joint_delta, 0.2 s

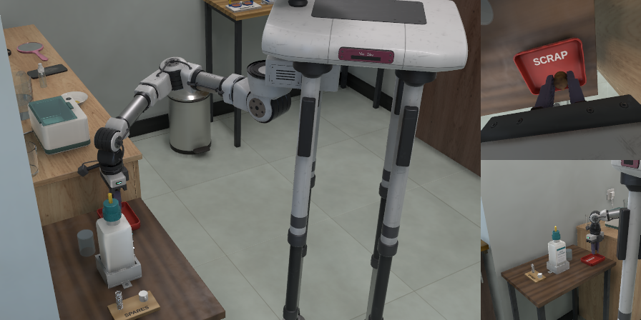R joints 30 90 -101 107 -93 79 -141, 677 186 63, -1 0 -100, 63 -78 0, 23. Torso joints 601. Base. Camera 26 1685 1204, 15 -84 -53, -98 -18 1

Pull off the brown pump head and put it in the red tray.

R501492486499484488488490 B500500500
